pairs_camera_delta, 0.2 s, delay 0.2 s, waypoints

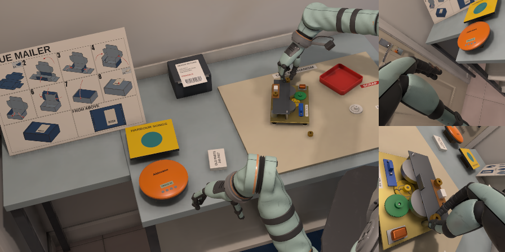R 304 -149 1730, 8 69 72, -87 40 -28, 2, tips 15 30 104, 13 52 105, 6 38 53. L 68 186 1251, 8 70 71, 91 23 -33, 81, tips 13 10 103, 18 -89 104, 3 -89 105. Base. Camera 1222, -8 -70 -71

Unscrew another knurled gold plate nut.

R: position x=-2 y=+1 z=-1 rotation rx=-2.6 ry=-21.6 rz=-22.5 grip=-2 thumb thumb_x=+1 thumb_y=+13 thumb_z=-5 index index_x=+3 index_y=-16 index_z=-6 middle middle_x=+0 middle_y=-1 middle_z=+1 | L: position x=-1 y=+1 z=+0 rotation rx=+0.1 ry=+0.0 rz=+0.0 | base forward=+0 left=+0 turn_left=+0.0
